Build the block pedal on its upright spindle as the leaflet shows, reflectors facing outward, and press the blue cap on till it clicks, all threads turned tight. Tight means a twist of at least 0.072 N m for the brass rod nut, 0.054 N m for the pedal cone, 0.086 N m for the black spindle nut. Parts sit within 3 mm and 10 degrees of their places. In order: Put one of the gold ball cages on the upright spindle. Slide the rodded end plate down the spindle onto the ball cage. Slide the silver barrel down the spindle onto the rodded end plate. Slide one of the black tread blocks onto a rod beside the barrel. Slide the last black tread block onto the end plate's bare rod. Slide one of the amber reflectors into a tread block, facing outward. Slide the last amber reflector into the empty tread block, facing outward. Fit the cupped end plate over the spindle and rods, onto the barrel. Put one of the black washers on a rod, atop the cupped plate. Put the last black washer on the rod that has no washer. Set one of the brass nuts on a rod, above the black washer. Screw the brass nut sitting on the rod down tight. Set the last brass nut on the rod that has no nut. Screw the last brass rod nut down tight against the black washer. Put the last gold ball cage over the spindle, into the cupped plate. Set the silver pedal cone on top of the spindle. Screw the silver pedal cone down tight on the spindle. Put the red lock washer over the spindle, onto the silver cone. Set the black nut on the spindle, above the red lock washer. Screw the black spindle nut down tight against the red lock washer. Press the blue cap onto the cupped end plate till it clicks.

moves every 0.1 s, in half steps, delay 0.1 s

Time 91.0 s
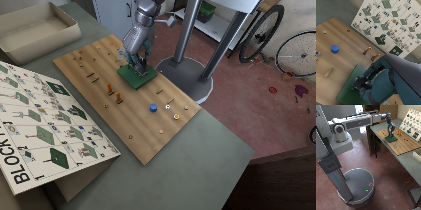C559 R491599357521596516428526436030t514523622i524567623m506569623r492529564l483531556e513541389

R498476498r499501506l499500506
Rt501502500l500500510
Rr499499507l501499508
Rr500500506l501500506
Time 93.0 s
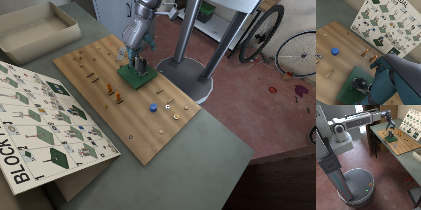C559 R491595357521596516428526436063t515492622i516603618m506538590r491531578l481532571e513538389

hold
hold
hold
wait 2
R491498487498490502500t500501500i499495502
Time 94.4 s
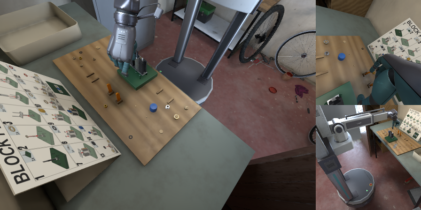C559 R481597340502599515492515401031t515512612i516580609m506536587r491531578l481532571e494541379

R471528460488430499500t501510493i501490497
R471530460488428497500t501510496i501491499
R471534460488428497500t501511497i501490499
R470536462488434495500t501511499i501495500
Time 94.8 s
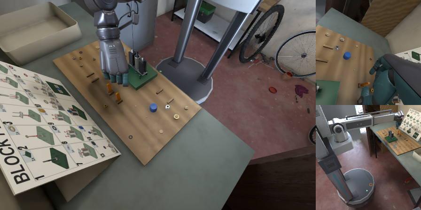C559 R475603331498600506543507410013t517524605i517569605m506536587r491531578l481532571e477549369

R472538464490442493500t501509499i501495499
R482536473494456496500t500499500i500499500
R489528485496472498500t500498499i501495498m500500498r500499498l501500499
R494514494498486498500t500496500i500498500m500501500r500500499l501500500
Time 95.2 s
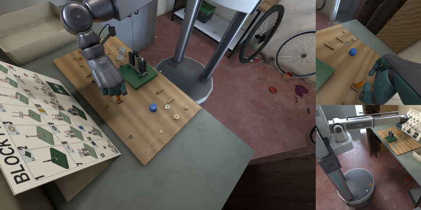C559 R471611325500600500570501429006t517529604i518565605m506536586r491531578l482532570e466556360

Rt500502500
Rt500504501
Rm500500501
R500502500t501502499i501496498m500499499
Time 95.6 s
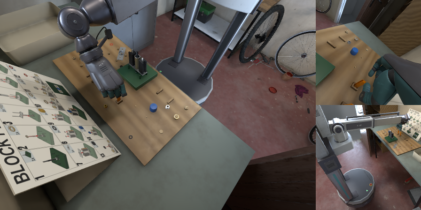C559 R470611325500600500572500430004t517531604i518563605m506537586r491532578l482532570e465557359

R500510500t500501500i500499500m500500501
R498518500t500501499i500498499m500500499
R498520500i500502501m500500501
R498520502
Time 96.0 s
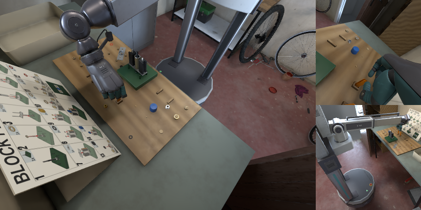C559 R470614325500600500572500430001t518533604i518562604m507536586r491532578l482532570e465560359

R500516502
R500512500t500500501
hold
R498502500i499500500
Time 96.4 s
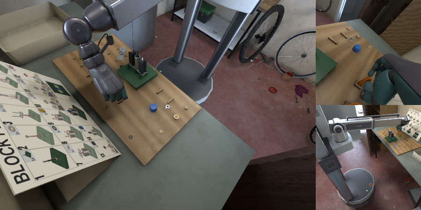C559 R470617325500600500572500430001t517533604i519563605m507536587r491532578l482532570e465562359

Rt500502500i500498500
Rt500505500i500495499
R500500500
Ri501495499
Ri501495499
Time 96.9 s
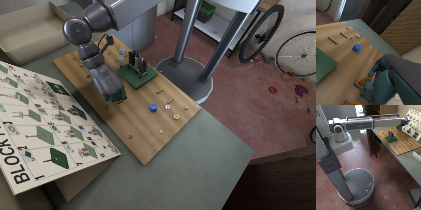C559 R470617325500600500572500430000t517537604i519559604m507536587r491532578l482532570e465562359

Rt500501500i501495499
Rt500498499i500499499
Rt500501497i500498498m500499497r500499498l501500499
Rt500503497m500498496r500499496l501499496
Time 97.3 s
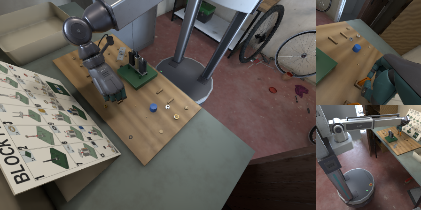C559 R470617325500600500571500430000t517536604i519556604m507536587r491531578l482532570e465562359

Rt501505498i501497498m500498496l502499496
Rm500498496r500499496l502499496
Ri501496498m500498496r500499496l502500496
Rm500498496r500499496l501499496
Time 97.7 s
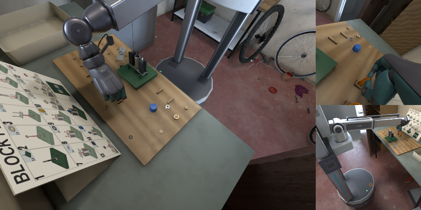C559 R470617325500600500571500430000t518538603i520555603m507534582r491530574l483531565e465562359

Rm500499496r500499496l501500497
R500494500m500499496r500499496l500500497
R500486500500502500500
R500476500500506500500m500500497r500499496
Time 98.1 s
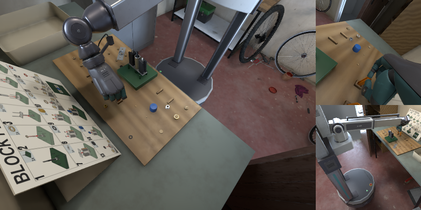C559 R470616325500600500571500430000t518538603i520555603m507532577r491529570l483530561e465561359

R500470502500514500500
R504466506500532500500
R509464515500550500500m500500497r500500497l501500500
R517466523498562500500
